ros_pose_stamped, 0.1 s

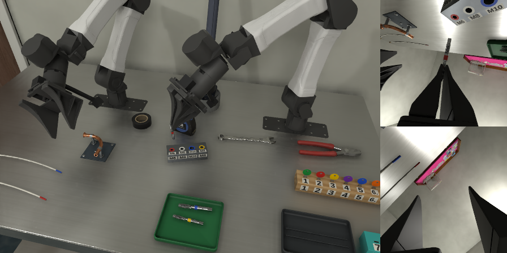R 353 -307 117, 88 27 -39, -1 83 56, 75. L 275 -34 119, 56 -57 -60, 64 76 -13, 5. Camera 859 136 621, -75 -17 -64, -22 98 0
right_pose: {position: {x: 0.3531, y: -0.3075, z: 0.1173}, orientation: {x: 0.148, y: 0.820, z: 0.253, w: 0.491}}
right_gripper: {position: 0.0750}
left_pose: {position: {x: 0.2749, y: -0.0341, z: 0.1191}, orientation: {x: 0.281, y: 0.849, z: -0.206, w: 0.398}}
left_gripper: {position: 0.0047}

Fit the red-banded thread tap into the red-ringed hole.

left_pose: {position: {x: 0.2702, y: -0.0361, z: 0.1157}, orientation: {x: 0.337, y: 0.819, z: -0.197, w: 0.420}}
left_gripper: {position: 0.0000}
